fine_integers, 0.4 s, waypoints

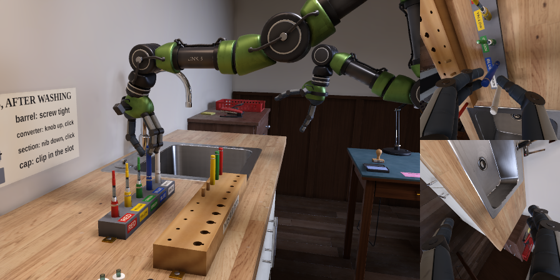R 392 -338 202, 67 -27 -70, 64 -26 72, 126, tips 0 -75 146, 12 74 147, -12 74 147. L 725 181 146, -26 7 -96, 93 -27 -27, 22, tips 0 20 145, 12 -19 146, -12 -19 147. Base. Camera 306 1034 365, 27 -94 -20, -96 -28 2
39223,-33838,20157,20070,13477,5750,12610,0,-7487,14558,1152,7368,14672,-1151,7367,14672,72543,18142,14579,-23296,-17553,2370,2231,0,2034,14546,1152,-1905,14646,-1152,-1909,14679,0,0,0

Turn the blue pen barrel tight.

39274,-33855,20136,20070,13473,5760,12610,0,-7483,14560,1152,7360,14675,-1152,7360,14675,72541,18144,14591,-23311,-17529,2365,1260,0,1534,14546,1151,-1405,14646,-1152,-1409,14679,7,-6,0
